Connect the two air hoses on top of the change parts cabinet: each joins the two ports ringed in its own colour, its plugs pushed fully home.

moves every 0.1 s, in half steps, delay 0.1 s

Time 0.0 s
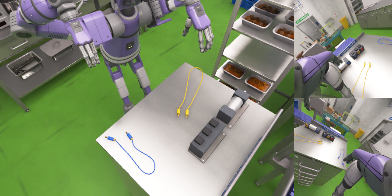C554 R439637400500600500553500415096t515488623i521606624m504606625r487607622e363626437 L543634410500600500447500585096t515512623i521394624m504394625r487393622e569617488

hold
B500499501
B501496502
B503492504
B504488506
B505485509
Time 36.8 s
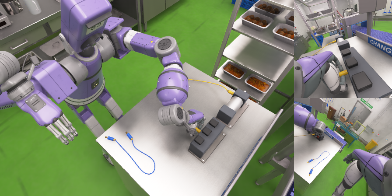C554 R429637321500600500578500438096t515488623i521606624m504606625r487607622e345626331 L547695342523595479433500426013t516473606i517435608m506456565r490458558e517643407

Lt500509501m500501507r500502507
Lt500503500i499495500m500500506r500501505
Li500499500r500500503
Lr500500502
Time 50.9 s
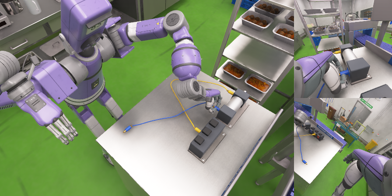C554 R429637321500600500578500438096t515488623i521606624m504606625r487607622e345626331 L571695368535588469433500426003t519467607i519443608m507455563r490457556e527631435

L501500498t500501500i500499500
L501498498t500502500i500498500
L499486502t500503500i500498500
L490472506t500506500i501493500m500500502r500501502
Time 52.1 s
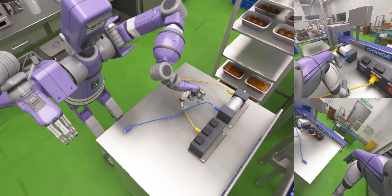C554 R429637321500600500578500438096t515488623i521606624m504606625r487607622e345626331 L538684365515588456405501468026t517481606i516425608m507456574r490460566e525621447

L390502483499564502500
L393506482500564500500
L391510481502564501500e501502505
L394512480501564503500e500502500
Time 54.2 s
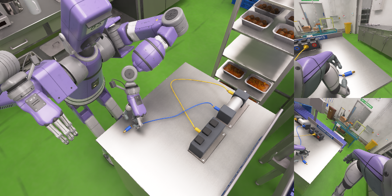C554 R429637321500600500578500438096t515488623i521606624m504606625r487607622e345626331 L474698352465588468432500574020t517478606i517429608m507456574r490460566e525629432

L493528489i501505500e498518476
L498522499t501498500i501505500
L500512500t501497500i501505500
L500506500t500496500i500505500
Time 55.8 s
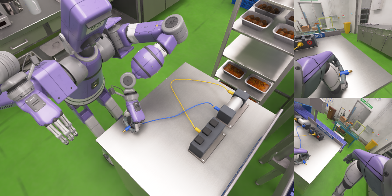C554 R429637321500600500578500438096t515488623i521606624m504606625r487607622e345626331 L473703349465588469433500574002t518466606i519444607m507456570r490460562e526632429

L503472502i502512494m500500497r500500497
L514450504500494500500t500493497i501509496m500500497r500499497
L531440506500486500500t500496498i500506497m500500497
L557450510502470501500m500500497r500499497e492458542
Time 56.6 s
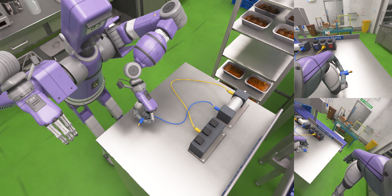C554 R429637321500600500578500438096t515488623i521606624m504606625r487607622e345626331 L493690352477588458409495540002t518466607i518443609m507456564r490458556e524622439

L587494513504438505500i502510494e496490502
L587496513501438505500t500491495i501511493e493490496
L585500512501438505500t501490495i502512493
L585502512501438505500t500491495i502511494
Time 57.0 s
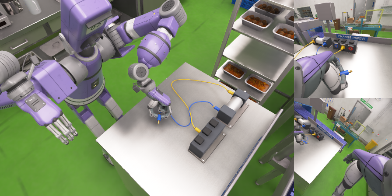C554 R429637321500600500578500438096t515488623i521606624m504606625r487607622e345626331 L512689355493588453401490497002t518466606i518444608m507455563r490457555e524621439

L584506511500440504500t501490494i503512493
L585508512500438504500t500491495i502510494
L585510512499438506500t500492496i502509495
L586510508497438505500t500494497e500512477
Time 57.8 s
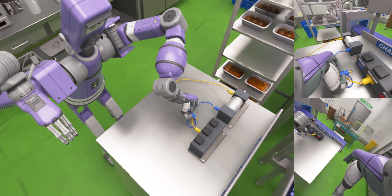C554 R429637321500600500578500438096t515488623i521606624m504606625r487607622e345626331 L546694357523588458433483428002t518466606i519444608m507455563r490457555e524628430

L527512485
L510506490500498500500t501490495i500512494
L503502495t500493497i498508496
L502500497t500495497
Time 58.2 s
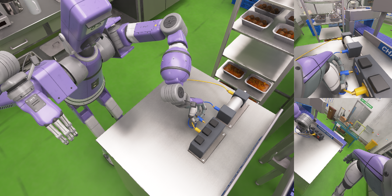C554 R429637321500600500578500438096t515488623i521606624m504606625r487607622e345626331 L550695355525588459436483425002t518467607i521444609m507455563r490457555e524630427

L501500498t500494497
hold
hold
L503498495502494501500
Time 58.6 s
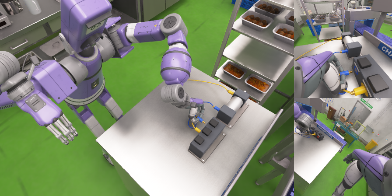C554 R429637321500600500578500438096t515488623i521606624m504606625r487607622e345626331 L550695355525588459436483425003t518467607i518444609m507455563r490457555e524630427

L508498491504488505500
L510500487504488505500
L510500487
L508500491500498500500
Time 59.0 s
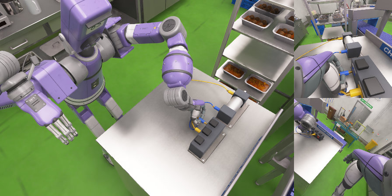C554 R429637321500600500578500438096t515488623i521606624m504606625r487607622e345626331 L552695353525589462441483421003t518467607i518444609m507455563r490457555e523632423

L508500493
L506500494
Lt502492496i502510495
Lt502491495i502511494
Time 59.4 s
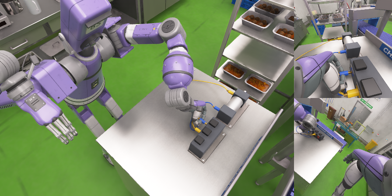C554 R429637322500600500578500438096t515488623i521606624m504606625r487607622e345626331 L552695352526589462442483421002t516466607i518443609m507455563r490457555e523632422

Lt502490495i502512494
L505500496t502489495i503513493
Lt502488494i503514492
hold
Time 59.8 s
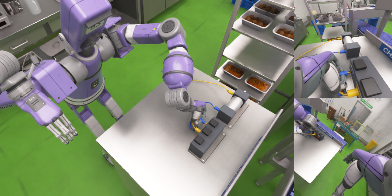C554 R429637321500600500578500438096t515488623i521606624m504606625r487607622e345626331 L552695352526589462442483421002t516466606i518444609m507455563r490457555e523632422

L499500502
L493500508
L490500510
L489500512t501491495i502510494
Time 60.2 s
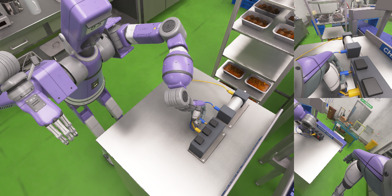C554 R429637321500600500578500438096t515488623i521606624m504606625r487607622e345626331 L551695353526589462441483421002t517466607i518444609m507455563r490457555e523631423

Lt501494497i501507496
hold
hold
L504502498498504499500
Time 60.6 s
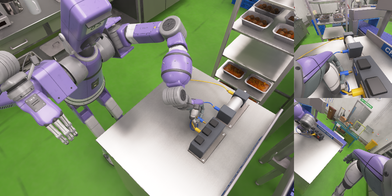C554 R429637321500600500578500438096t515488623i521606624m504606625r487607622e345626331 L551695354526589462441483421002t517466607i518443609m507455563r490457555e523631424

L509500496496508495500
L510500494496508495500
L509498492
L506500494
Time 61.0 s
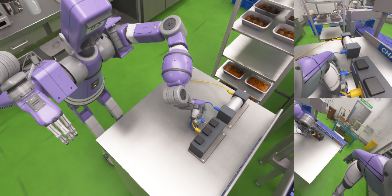C554 R429637321500600500578500438096t515488623i521606624m504606625r487607622e345626331 L552695353526587459438483424002t517466607i518443609m507455563r490457555e524631425

hold
hold
hold
L502500497t501492496i502510495
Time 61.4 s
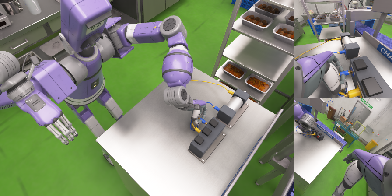C554 R429637321500600500578500438096t515488623i521606624m504606625r487607622e345626331 L553695353526587459438483424002t517466607i518443609m507455563r490457555e524631425

L506500494
L508502491i502511494
L508502491t501491495
L509502489t502489494i503513492
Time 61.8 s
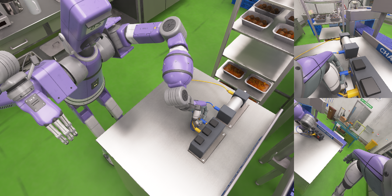C554 R429637321500600500578500438096t515488623i521606624m504606625r487607622e345626331 L553695352526587459438483424002t517466606i518444609m507455563r490457555e523632424

L510500487t502487493i503515491
L510500487t502485492i503516490
L510498487t503484491i504517489
L509500489t504483490i504519487
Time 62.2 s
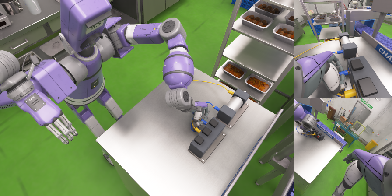C554 R429637322500600500578500438096t515488623i521606624m504606625r487607622e345626331 L554695351526587459438483424002t516466606i519444608m507455563r490457555e523633422

hold
Li504519488
L508500491
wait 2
L511500488t504480488i505522485
L513498485t504479487i505522484
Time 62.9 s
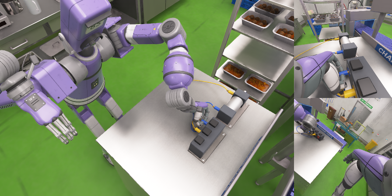C554 R429637322500600500578500438096t515488623i521606624m504606625r487607622e345626331 L554695351526587459438483424002t516466606i518444608m507455563r490457555e523633422

L516498484
L513500485
Lt505479487
L512500486
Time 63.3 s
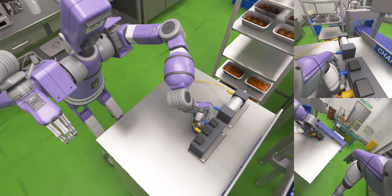C554 R429636322500600500578500438096t515488623i521606624m504606625r487607622e345626331 L555695350526588459438483424001t515465606i518443608m507455563r490457555e523633421

hold
hold
L507502492t505482490i504520487
L504502498t505484491i504518488
L500502500t505486492i504517490
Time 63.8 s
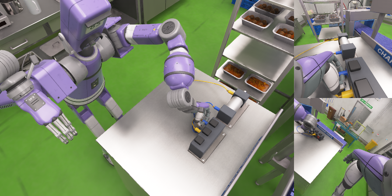C554 R429637322500600500578500438096t515488623i521606624m504606625r487607622e345626331 L555695350526587459438483424001t515465606i519443609m507455563r490457555e523633422

L498502503t504486493i503516491
Lt503487493i503515491
Lt502487493i503514492
Lt502489494i503513493
Lt501493496i501509495
Lt501496498i501506498
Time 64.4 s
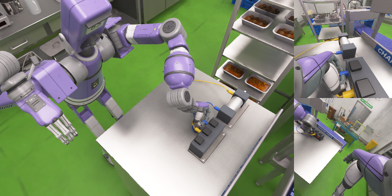C554 R429637321500600500578500438096t515488623i521606624m504606625r487607622e345626331 L555695350526587459438483424002t517466607i518443609m507455563r490457555e523633423

Lt500499499i500502499
Lt500501500i500500499
Lt500501500i500499500
Lt500502500i500499500
Lt500503500i500498500
Lt500506501i499493499m500500502r500501502
Lt499511500i498486498m500501506r500501505
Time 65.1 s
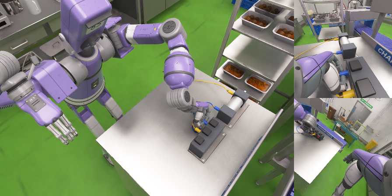C554 R429637321500600500578500438096t515488623i521606624m504606625r487607622e345626331 L555695350526587459438483424008t517470607i518440609m507455563r490457556e523633423

Lt499514500i498484499m500502507r500501505
Lt498510501m500501507r500501505
L497500498t497509500m500500506r500501505
Lt499505499i500499500r500501505
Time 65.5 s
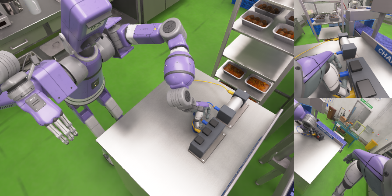C554 R429637321500600500578500438096t515488623i521606624m504606625r487607622e345626331 L555695350526587459438482424027t516482607i516424608m507457572r490459562e523633423

Lt499504499
Lt500503499
L500500500t500502499
L496488502
L492474507t501501499
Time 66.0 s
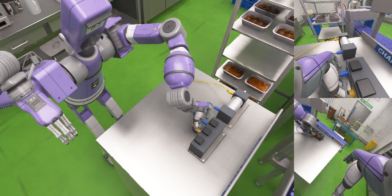C554 R429637321500600500578500438096t515488623i521606624m504606625r487607622e345626331 L555694350526587459438482424030t515485607i516424608m507456574r490460566e523632423

L487454515t501498499e493466517
L480440523t501497499
L469428530
L460428537
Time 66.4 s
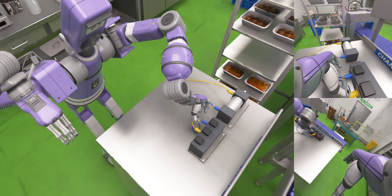C554 R429637321500600500578500438096t515488623i521606624m504606625r487607622e345626331 L550682355526587459437483424028t516483606i516424608m507456574r490460566e522624428

L462434538
L468448532
L478462522
L485476514
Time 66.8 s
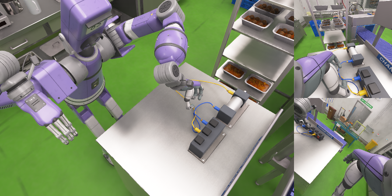C554 R429637321500600500578500438096t515488623i521606624m504606625r487607622e345626331 L543671361526587459437483424027t516482606i516424608m507456574r490460566e520618435

hold
hold
L500500500
hold
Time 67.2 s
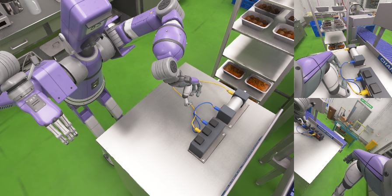C554 R429637321500600500578500438096t515488623i521606624m504606625r487607622e345626331 L542670362526587459438483424027t516482606i516424608m507456574r490460566e520617436

hold
hold
hold
hold
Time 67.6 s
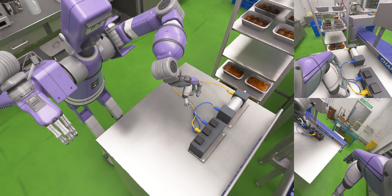C554 R429637321500600500578500438096t515488623i521606624m504606625r487607622e345626331 L542669362526587459438483424027t516482606i516424608m507456574r490460566e520617436

hold
hold
hold
hold
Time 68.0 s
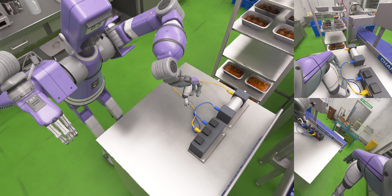C554 R429637321500600500578500438096t515488623i521606624m504606625r487607622e345626331 L542669362526587459438483424027t516482606i516424608m507456574r490460566e520617436

done
